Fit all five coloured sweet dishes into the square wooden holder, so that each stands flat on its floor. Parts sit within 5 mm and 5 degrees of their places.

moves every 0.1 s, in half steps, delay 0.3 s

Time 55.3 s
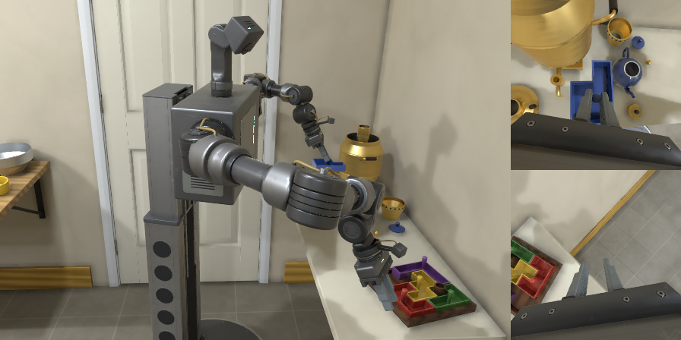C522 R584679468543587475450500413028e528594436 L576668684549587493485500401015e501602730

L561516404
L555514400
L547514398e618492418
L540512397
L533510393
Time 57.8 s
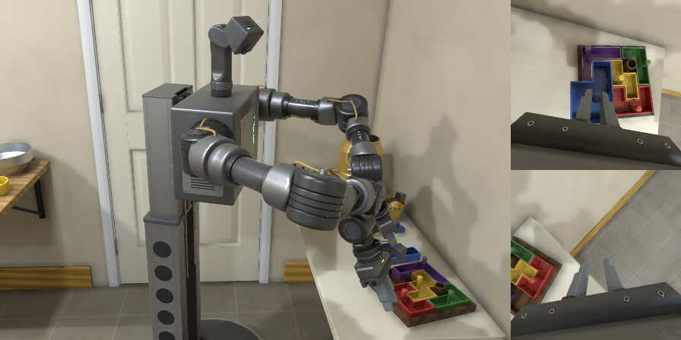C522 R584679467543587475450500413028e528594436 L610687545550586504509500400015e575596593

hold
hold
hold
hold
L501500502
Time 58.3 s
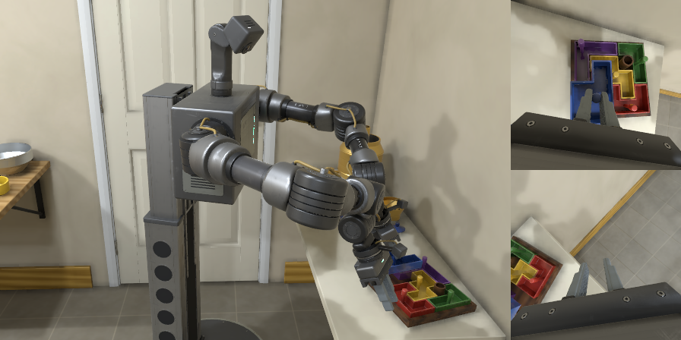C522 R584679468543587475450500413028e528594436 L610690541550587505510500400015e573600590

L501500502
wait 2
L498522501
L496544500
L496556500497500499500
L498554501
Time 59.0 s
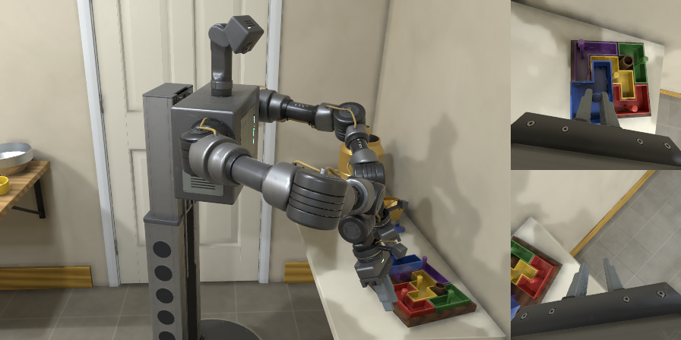C522 R584679468543587475450500413028e528594436 L611690541550587505510500400015e573600590

L501546502
L500534500e496540502
L500524500e498536505
L499518503e498522501
hold
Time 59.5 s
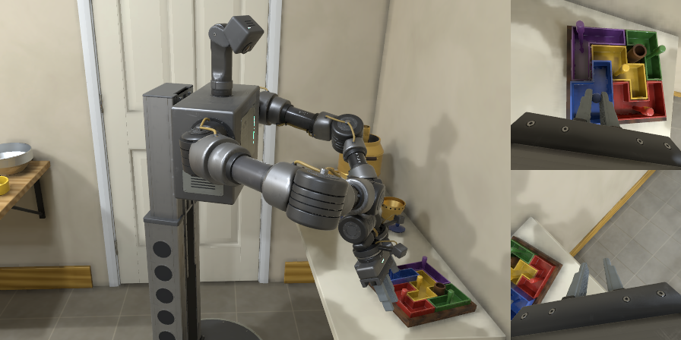C522 R584679468543587475450500413028e528594436 L610704541550587504510499400015e572609589

hold
hold
hold
L500500500500500500513
hold
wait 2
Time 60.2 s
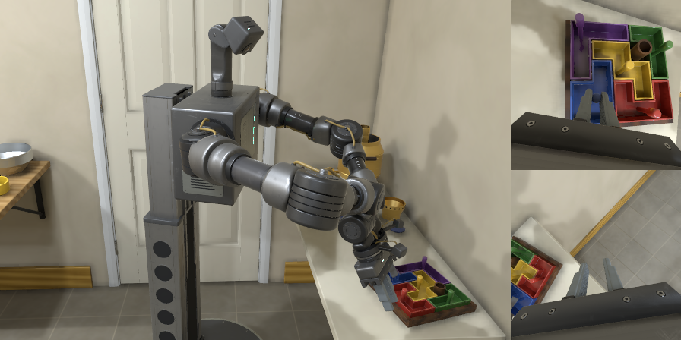C522 R584679468543587475450500413028e528594436 L610707541550587504510499400015e572614589

hold
hold
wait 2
L500478500
L498452501500500500527
L492428506500508500500
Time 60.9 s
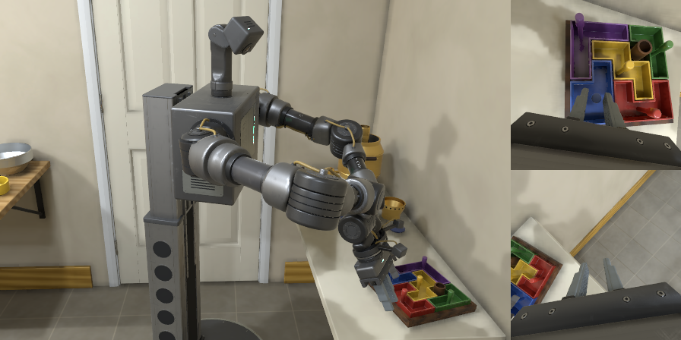C522 R584679468543587475450500413028e528594436 L610707541550587504510499400028e572614589

L480418514500518500500
L460418532500524500500
L440424546500528500500e525412557
L427430555503530501500e513394552
L426436558503528501500e503396541
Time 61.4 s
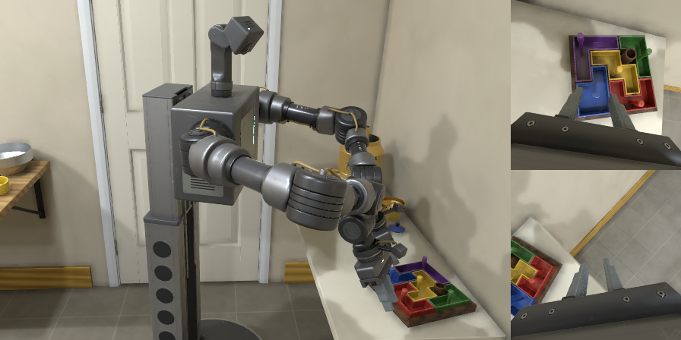C522 R584679467543587475450500413028e528594436 L607692543550586500502499400054e575604594

L436450551503522501500e501426538
L452462538501518502500e500452531
L473480523
hold
hold
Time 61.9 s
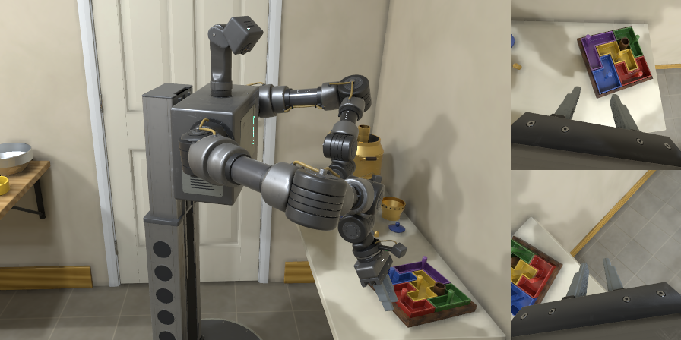C522 R584679468543587475450500413028e528594436 L591676556550586489478500402055e579581607

hold
hold
hold
L497502499
hold
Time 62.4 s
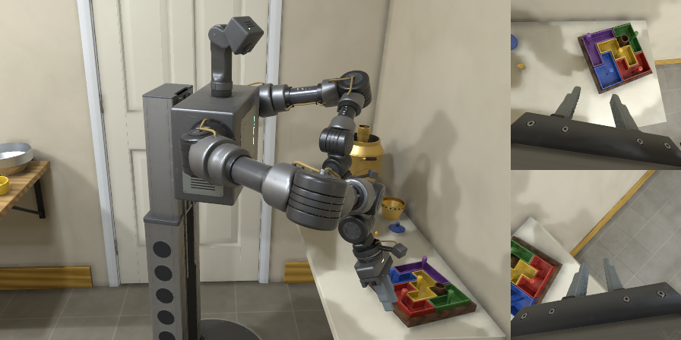C522 R584679467543587475450500413028e528594436 L589674558549587488476500403055e579578609

L499500498
hold
hold
hold
hold
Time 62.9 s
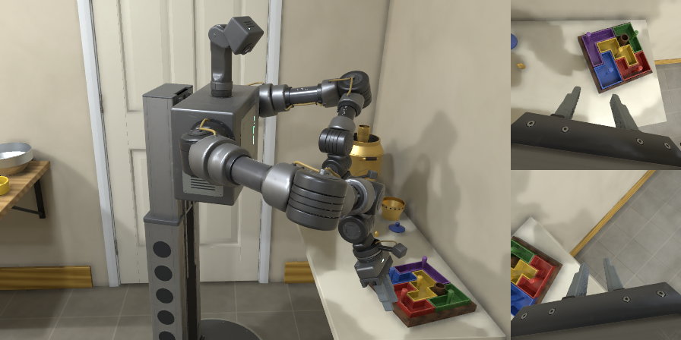C522 R584679468543587475450500413028e528594436 L588674558549587488476500403055e579579609

hold
hold
hold
hold
hold
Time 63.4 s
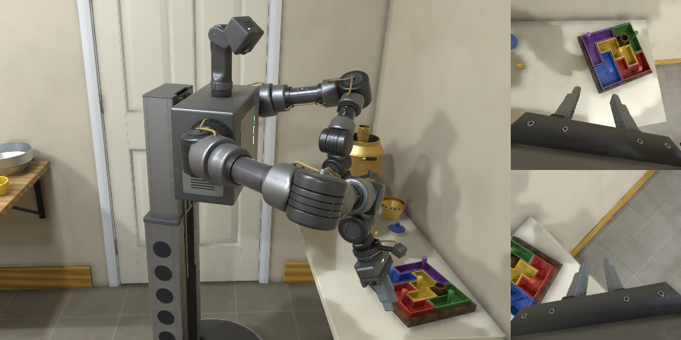C522 R584679468543587475450500413028e528594436 L588674558549587488476500403055e579578609

hold
hold
hold
hold
hold
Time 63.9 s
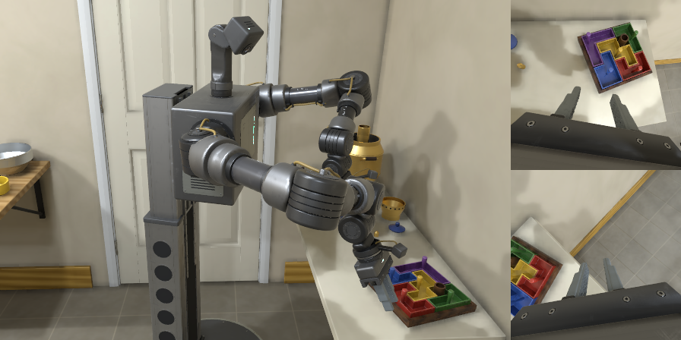C522 R584679468543587475450500413028e528594436 L588674558549587488476500403055e579578609

done
